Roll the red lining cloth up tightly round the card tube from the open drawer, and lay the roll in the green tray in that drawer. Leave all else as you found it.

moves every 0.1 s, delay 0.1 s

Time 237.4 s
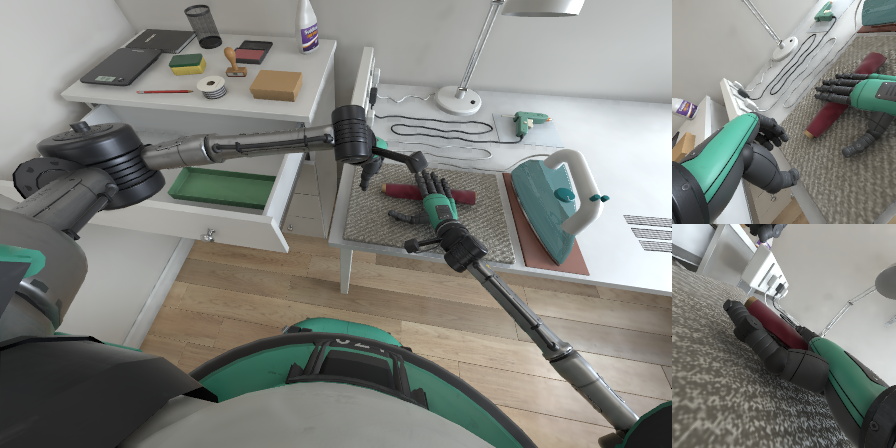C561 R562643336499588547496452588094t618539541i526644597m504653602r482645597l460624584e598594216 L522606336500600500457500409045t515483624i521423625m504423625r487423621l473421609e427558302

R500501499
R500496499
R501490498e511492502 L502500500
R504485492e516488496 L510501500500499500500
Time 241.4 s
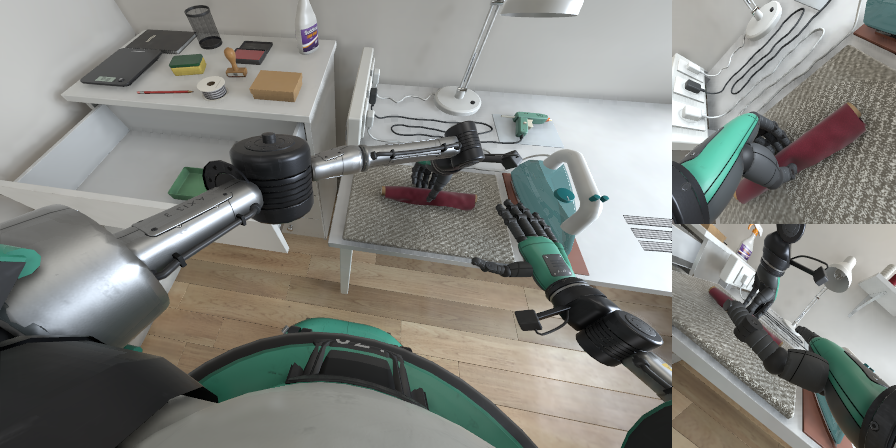C561 R595625296498588547497453588094t618539541i526644597m504653602r482645597l460623585e612559177 L565626340496598480483479404025t515474624i521433625m504435625r488434621l472435609e483559297

L498486497505500499500t500496500i500504500m500505500r500504500l500505500
L496482494509500499500t500496500i500504500m500505500r500504500l500505500
L494479492513500498500t500496500i500504500m500505500r500504500l500505500
L493479490515500497500t500496500i500504500m500505500r500504500l500505500
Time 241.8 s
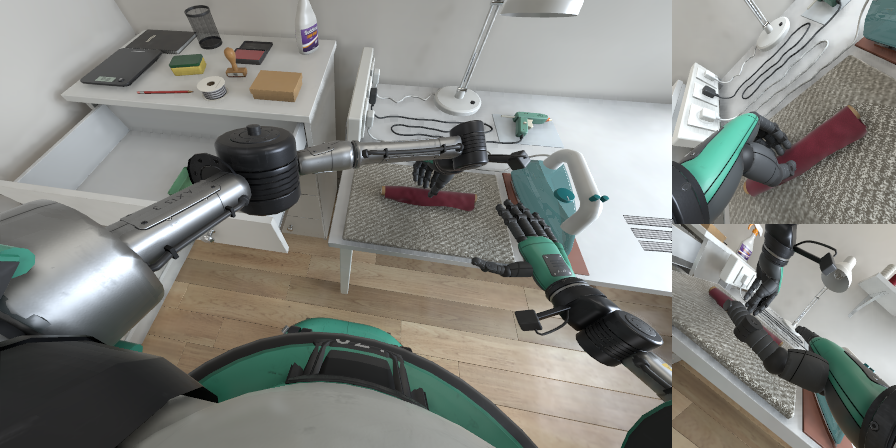C561 R595625296498588547497453588094t618539541i526644597m504653602r482645597l460623585e612559177 L563619338499600493483493402014t515469624i521438625m504442625r488439621l472441609e476558300

L491480490515500497500t500496500i500504500m500505500r500504500l500505500
L490480490514500498500t500496500i500505500m500505500r500504500l500505500e484492508
L491481491513500498500t500496500i500505500m500505500r500504500
L494488494508500499500t500495500i500505500r500504500
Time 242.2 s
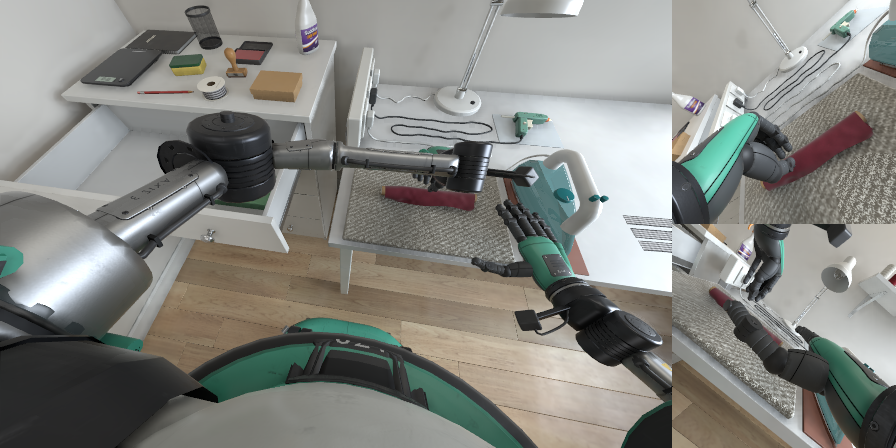C561 R595625297498588547497453588094t618539541i526644597m504653602r482645597l460623585e612560177 L560610335503599515483515403004t516464624i521444625m504448626r488444621l472447609e469556304

Lt499495500i500505500r500505500
L500499500500500500500t499495500i500504500r500504500
L501500500t500495500i500503500
Lt500499499i500501499l500499500
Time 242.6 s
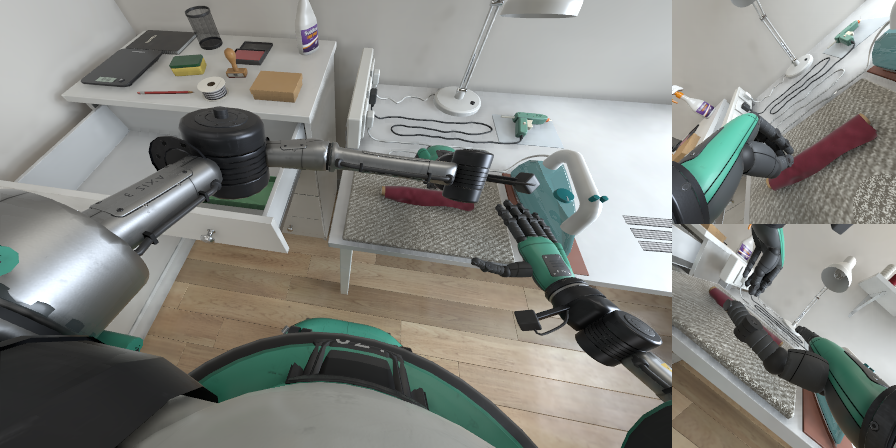C561 R595625296498588547497453588094t618539541i526644597m504653602r482645597l460623585e612560177 L559609335503598517483517403000t515460625i521448626m504450626r487449621l472447609e468556304

L502503501498500501500t500505500i500492501m500494501r499494501l499493501
L504506503495500501500t500517501i500484501m500486501r500486501l499483502
L505507504494501501500t500524500i500478501m500476500r500475501l499479501
L505508505494501501500i500481499r501481500l501480499
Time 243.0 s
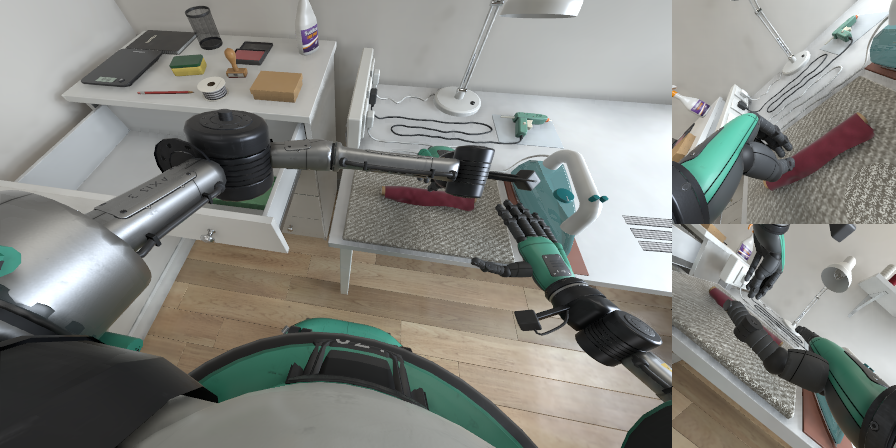C561 R595625296498588547497453588094t618539541i526644597m504653602r482645597l460623585e612560177 L561611335502599511482512402024t515474625i521433627m504436626r487435623l471432611e470556303

L505507504494500501500t500511499l500489498
L505507503494500501500m500494500r500495499l501494499
L504507504494500501500
L504507504494500501500
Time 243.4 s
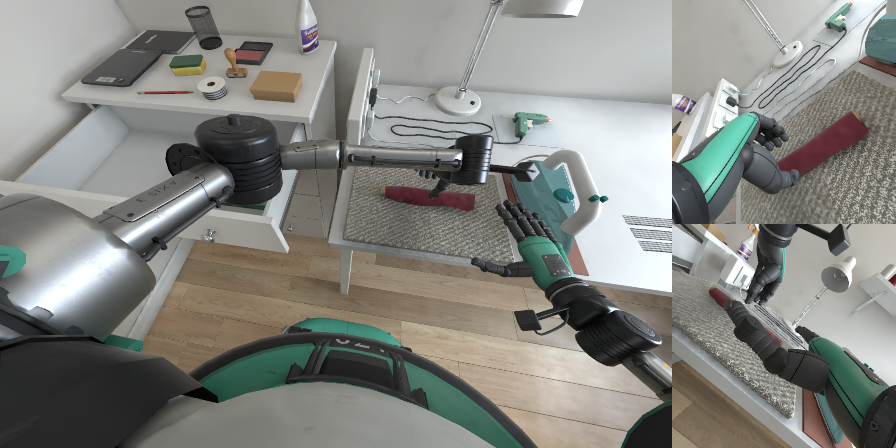C561 R595625297498588547497453588094t618539541i526644597m504653602r482645597l460623585e612560177 L563615337500600502482502402047t515485624i521422626m504423626r488422622l472420609e473557302

L504507504494500501500
L503507503494500501500m500499499
L503506502494500501500
L502505502494500501500
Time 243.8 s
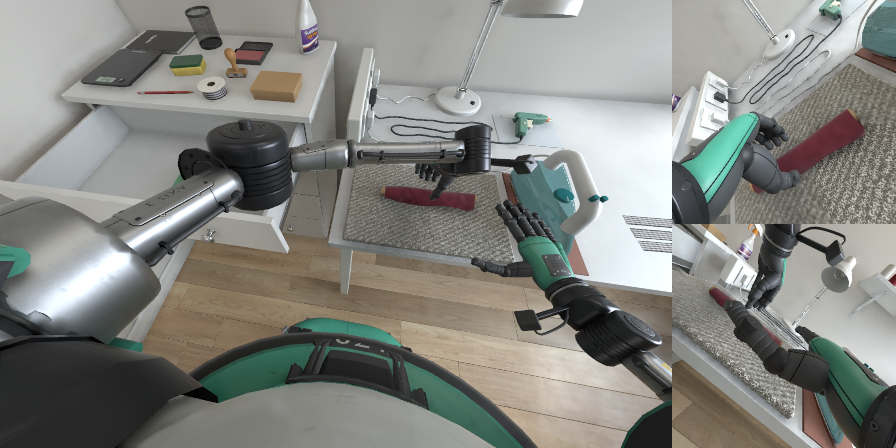C561 R595625296498588547497453588094t618539541i526644597m504653602r482645597l460623585e612560177 L564618338498600492482492402048t515485624i521422626m504422625r487422622l472419609e477558300

L501505502494500501500e506496499
L501506502494500501500e506495500
L501508502496500500500e506499498
L501511501498500500500e505503496
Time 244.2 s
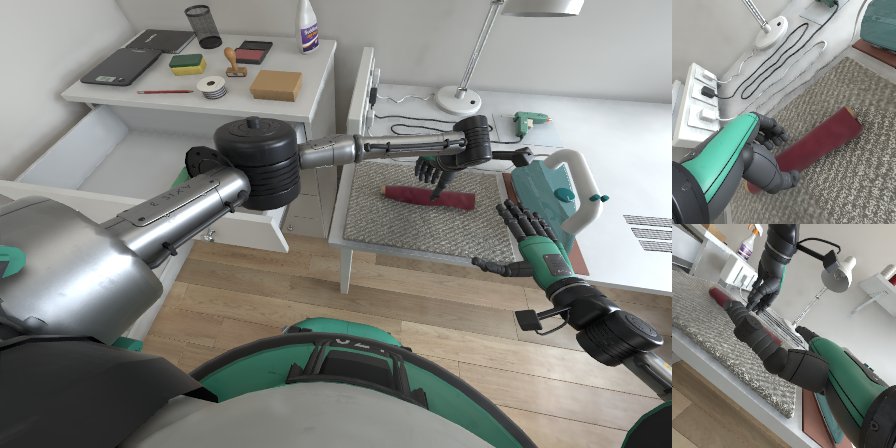C561 R595625296498588547497453588094t618539541i526644597m504653602r482645597l460623585e612559177 L565620338497599485482484403048t515485624i521422626m504421625r487421622l472419609e479556300

L500512501499500500500
L499513500
L499511500
L500509500
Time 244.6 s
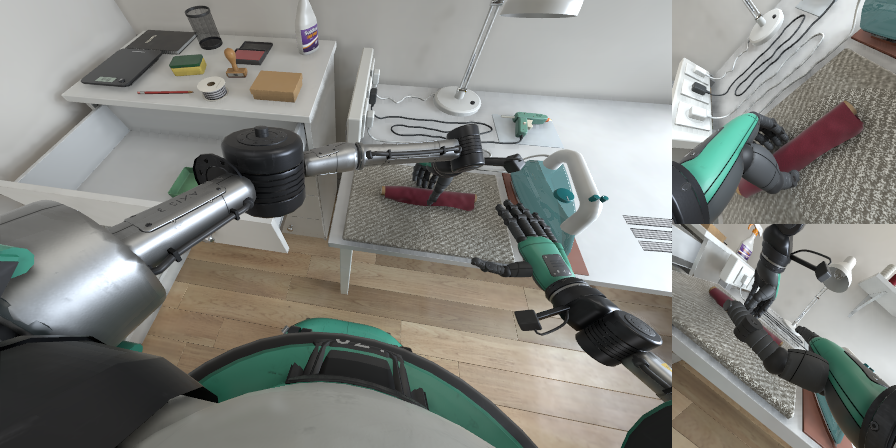C561 R595625296498588547497453588094t618539541i526644597m504653602r482645597l460623585e612559177 L565626339497599483482483403048t515485624i521422626m504421625r487421622l472419609e481559298

hold
hold
hold
hold
L500500501t500497500i500503500m500502500r500503500l500502500
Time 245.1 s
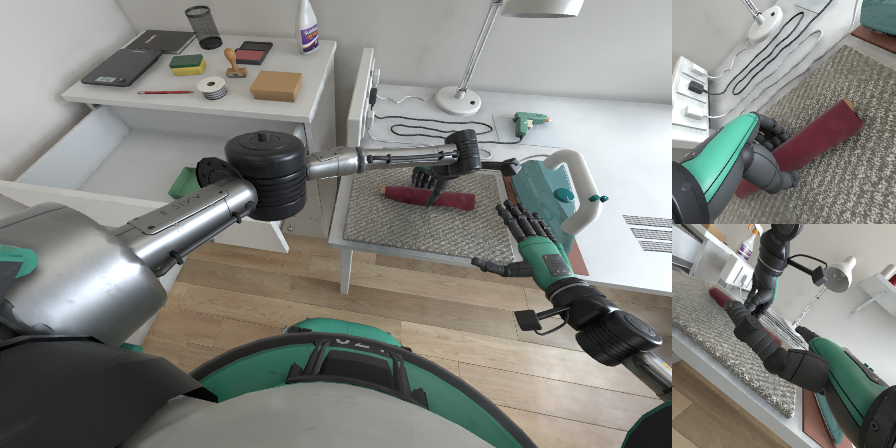C561 R595625296498588547497453588094t618539541i526644597m504653602r482645597l460623585e612559177 L565627339497599483482483403048t515485624i521422626m504421625r487421622l472419609e481559298

L500500502t500495500i500505500m500504500r500505500l500504500
Lt500495500i500505500m500504500r500505500
L500500501t500495500i500506500m500504500r500505500l500504500
L500500501t500496500i500506500m500504501r500505500l500504500
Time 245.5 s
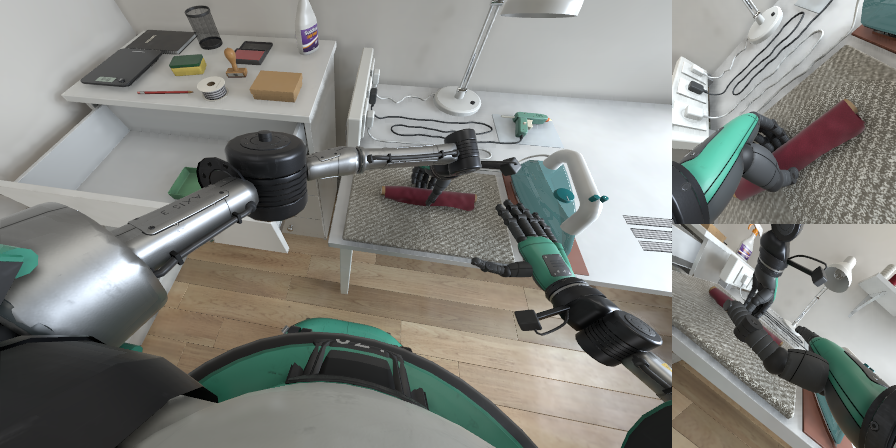C561 R595625296498588547497453588094t618539541i526644597m504653602r482645597l460623585e612559177 L565628339497599483482483403038t515480624i521428626m504426625r487427622l472424609e481559297

Lt500496500i500506500m500504501r500505500l500504500
Lt500496500i500506500m500505500r500505500l500504500
Lt500496500i500506500m500506500r500505500l500505500
Lt500496500i500506500m500506500r500505500l500505500
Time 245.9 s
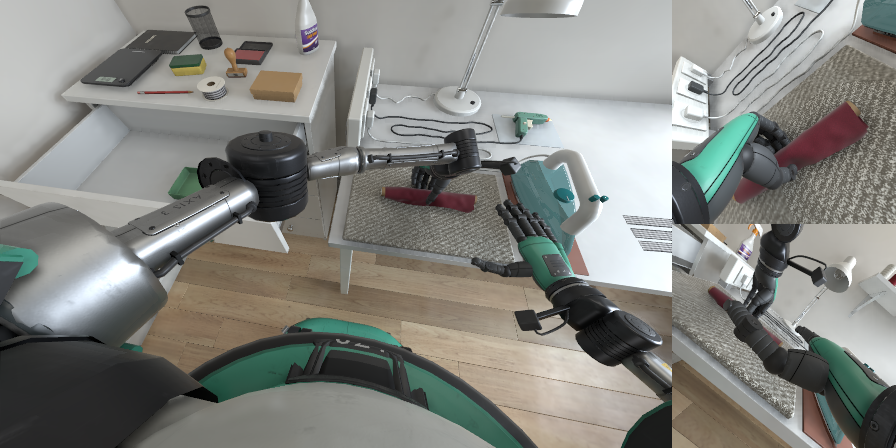C561 R595625296498588547497453588094t618539541i526644597m504653602r482645597l460623585e612559177 L565628339497599483482483403028t515476625i521434626m504432625r487434622l472429609e482559297

Lt500495500i500507500m500505500r500505500l500505500
L500499500t500494499i500504499m500506499r500505500l500506500
L500498500t500497500m500506500r500505500l500506500
L500494500t500497499r500506500l500506500
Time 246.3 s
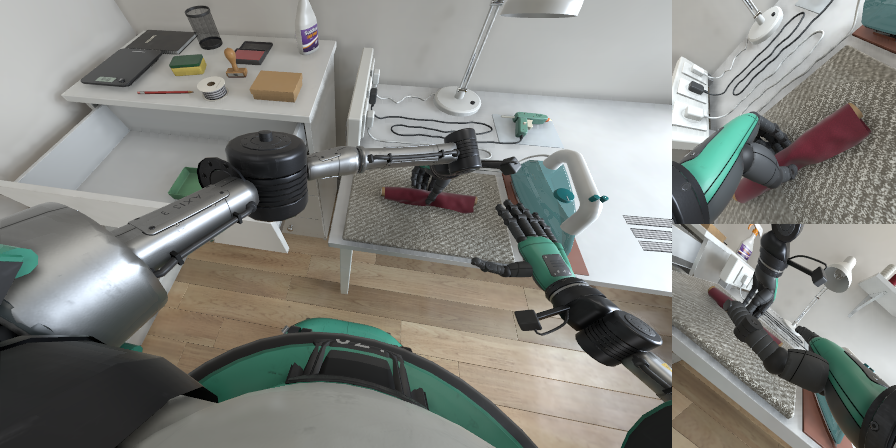C561 R595625296498588547497453588094t618539541i526644597m504653602r482645597l460623585e612559177 L565627339497599483482483403025t515477625i521436626m504436626r487438622l472435610e482559297

L499489499501500500500m500506499r500506500l500506500
L497483497506500499500m500508499r500506499l500506500
L495477494511500498500r500507499l500506500
L492475491513500498500m500508499r500507499l500506500e480491512
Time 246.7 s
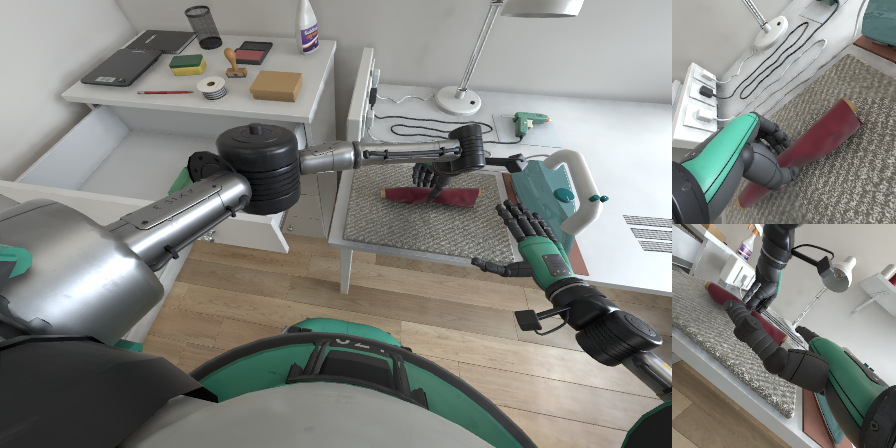C561 R595625296498588547497453588094t618539541i526644597m504653602r482645597l460623585e612559177 L564620338499600492482492402025t516480625i521438626m504440627r487445622l472444610e477557300

L491475490514500498500t500489498i500504499m500504497r500501500l501501500e481490511
L490477490515500497500t500482497i500506499m501505497e483492509
L490479490515500497500t500477495i499509497m501506496
L494487494509500498500i499509497m501507497r501501499
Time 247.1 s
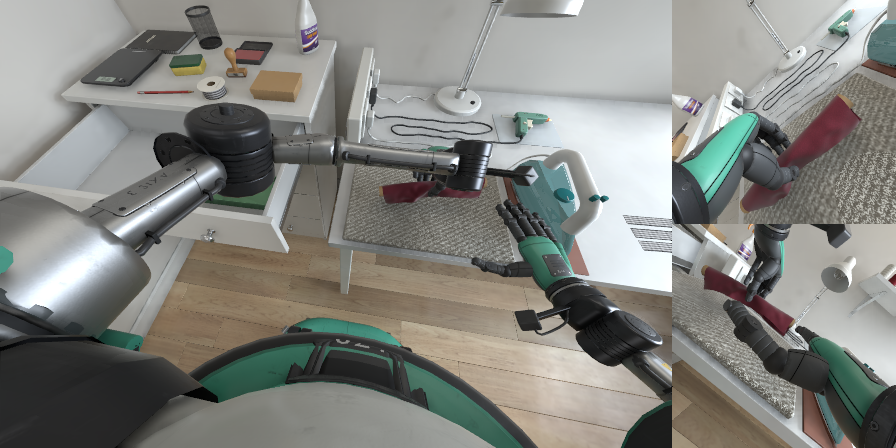C561 R595625296498588547497453588094t618539541i526644597m504653602r482645597l460623585e612559177 L560610335503599515482515403025t517478625i521437626m504440627r487446622l473445610e469554305

L498496498503500500500i499510497m500508497l500501500
hold
Lr500502500
Lt500478495
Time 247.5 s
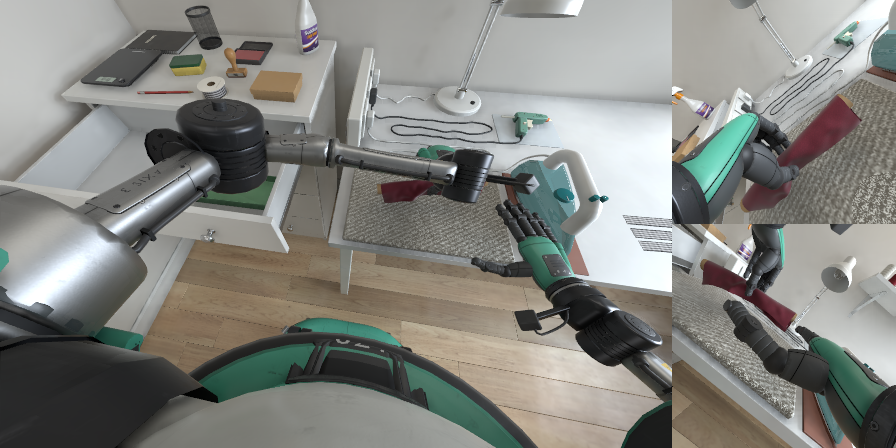C561 R595625296498588547497453588094t618539541i526644597m504653602r482645597l460623585e612559177 L559609335503598517482518403024t516478625i521437626m503440627r488446622l473446610e468553305

hold
hold
Li500511497
Lm501509497
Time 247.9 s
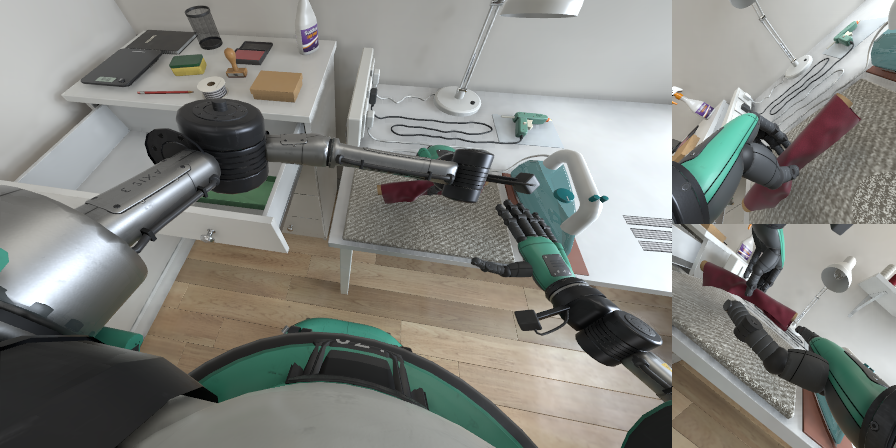C561 R595625296498588547497453588094t618539541i526644597m504653602r482645597l460623585e612559177 L559609335503598517482518403024t516478625i521437626m503440627r487446622l473446610e468553305

hold
hold
Lt500477495m501509496r500502499l500501500
hold
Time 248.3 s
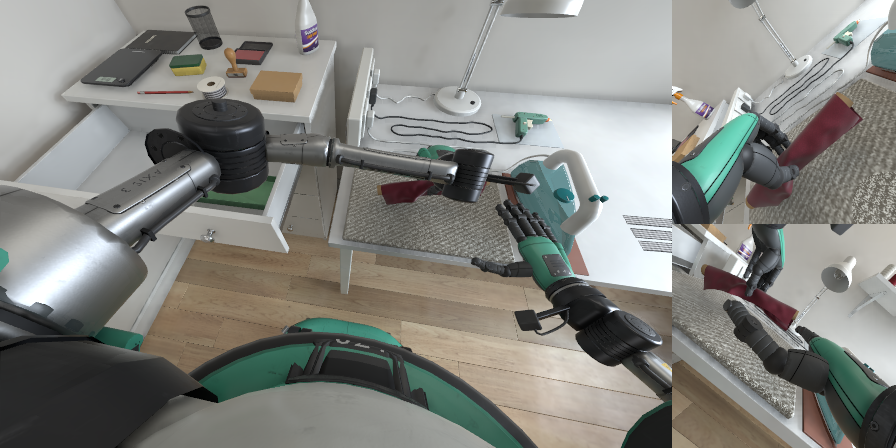C561 R595625296498588547497453588094t618539541i526644597m504653602r482645597l460623585e612559177 L559609335503598517482518403024t516478625i521438626m503440628r487447622l473446610e468553305

hold
Lt500477494i499511497m501510496r500502500
hold
hold
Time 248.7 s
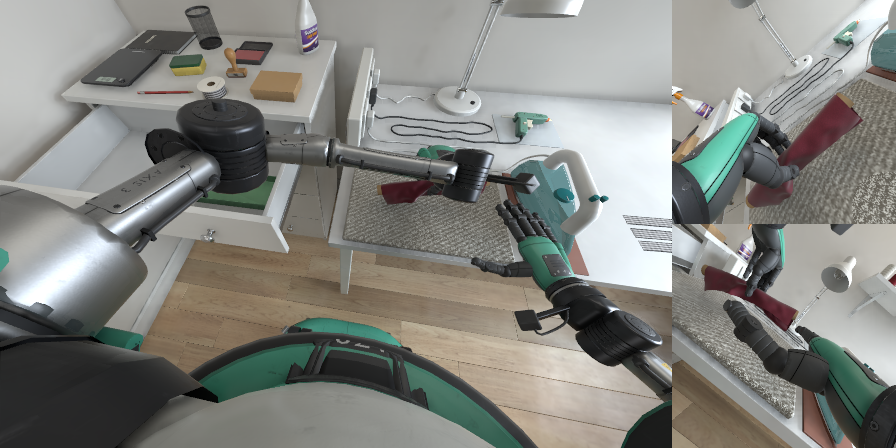C561 R595625296498588547497453588094t618539541i526644597m504653602r482645597l460623585e612559177 L559609335503598517482518403024t517478626i521438626m504440627r487448622l473447610e468553305

hold
Li500512496
Lt499481496i500510498m500509497
hold
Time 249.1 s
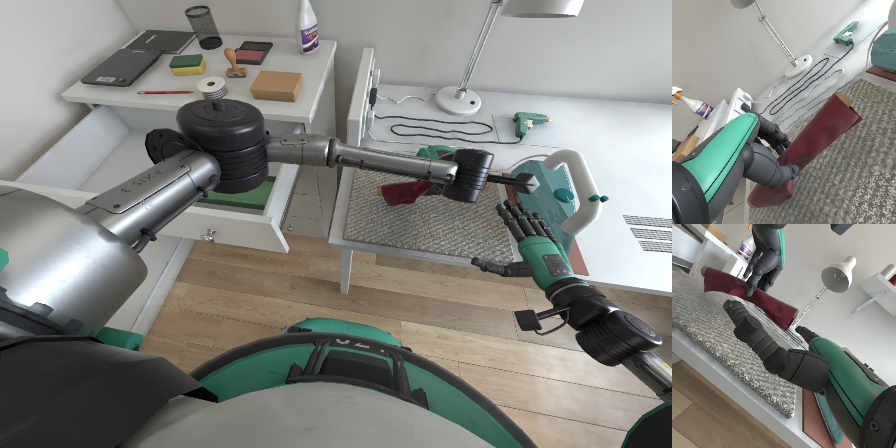C561 R595625296498588547497453588094t618539541i526644597m504653602r482645597l460623585e612559177 L559609335503598517482518403024t516478626i522438626m504440628r487448622l473447610e468553305

Li499509497l500501500
Lt500480496i499510497m501510496r501502499
Ll500502500
hold
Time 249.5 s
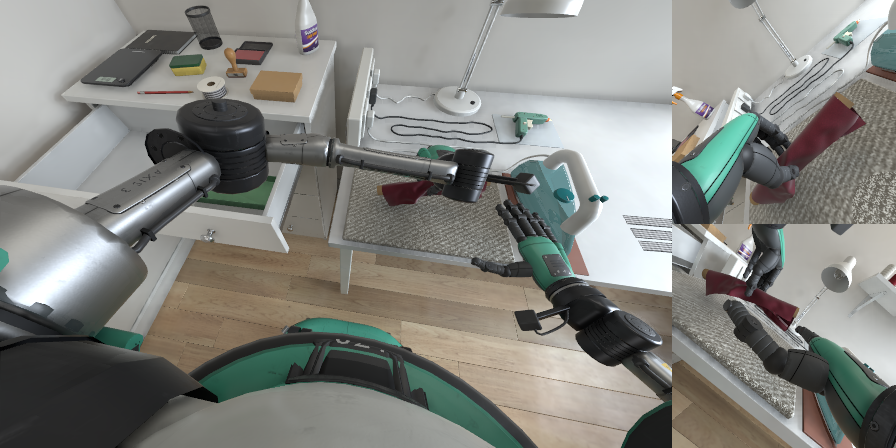C561 R595625296498588547497453588094t618539541i526644597m504653602r482645597l460623585e612559177 L559609335503598517482518403024t516479626i521439627m504441628r488449622l473448610e468553305

Lr500502500
hold
Lt500479495
hold
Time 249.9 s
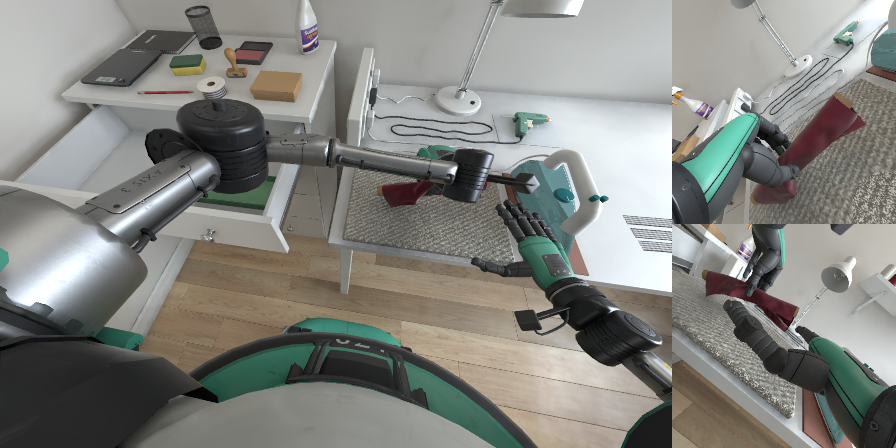C561 R595625296498588547497453588094t618539541i526644597m504653602r482645597l460623585e612559177 L559609335503598517482518403024t517479626i521439627m504441628r487450622l473449610e468553305

hold
hold
hold
hold
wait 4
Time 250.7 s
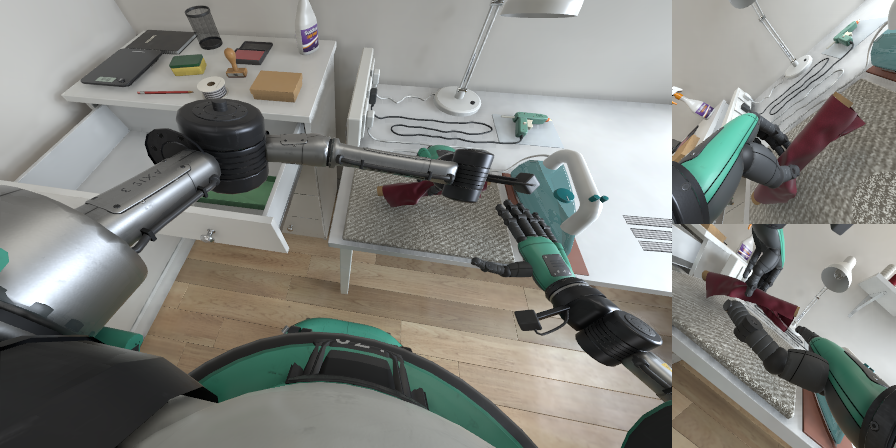C561 R595625296498588547497453588094t618539541i526644597m504653602r482645597l460623585e612559177 L559609335503598517482518403024t517478626i521439627m504441628r487450622l473449610e468553305

hold
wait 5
Li499510497
hold
hold
